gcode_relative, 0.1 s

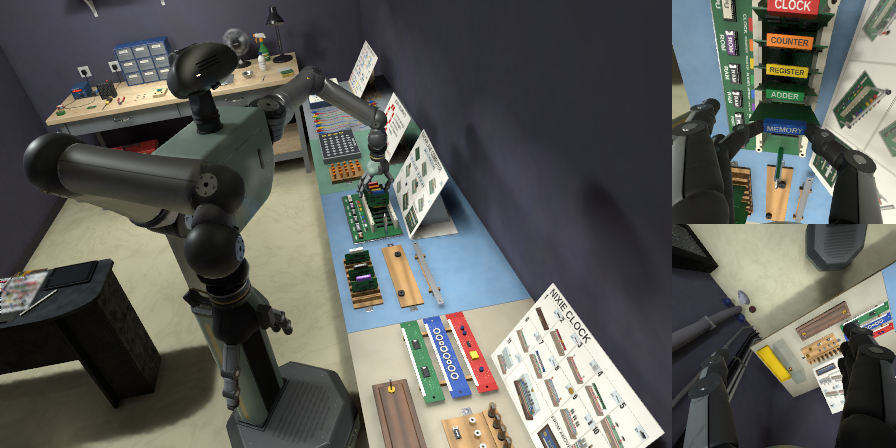R 429 -523 585, 0 0 -100, 0 100 0, 126, tips 0 -75 145, 23 74 147, 0 74 147, -23 74 147. L 265 648 136, -6 -3 -100, 88 47 -7, 44, tips 0 33 145, 23 -78 145, 0 -29 146, -23 -77 145. Base. Camera 789 -895 1188, -35 73 -59, 93 34 -13

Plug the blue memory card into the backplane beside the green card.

T1 G91 G1 X0.3 Y0.2 Z0.0
T2 G91 G1 X-2.6 Y-0.9 Z-3.2 A0.7 B-1.3 C-0.5 S28.7
